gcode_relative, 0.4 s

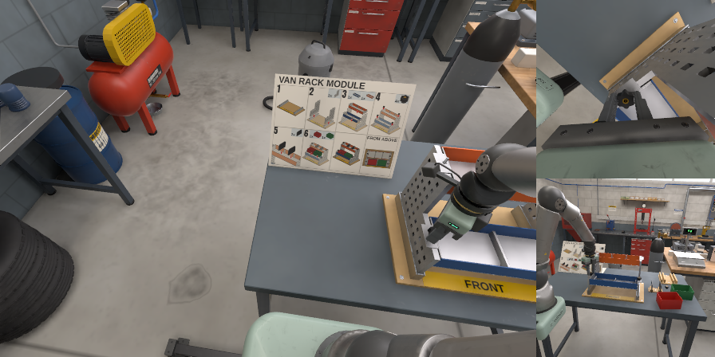R 335 -178 142, 0 0 -100, 82 -57 0, 30. Base. Camera 7 161 682, 62 9 -78, 14 -99 0

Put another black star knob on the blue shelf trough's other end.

G91 G1 X0.0 Y-0.4 Z-0.3 A0.1 B0.1 C-30.5 S0.0
